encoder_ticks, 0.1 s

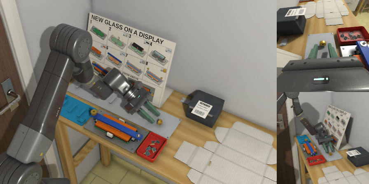R joints 30 57 90 -69 64 -37, 418 -446 28, -44 -71 -54, -85 53 0, 35. Torso joints 441. Camera -493 -339 1051, 72 -3 -69, -2 -100 2
2384,2692,3075,1265,2778,1623,35,441

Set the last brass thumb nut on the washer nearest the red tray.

2400,2701,3074,1250,2767,1628,35,441
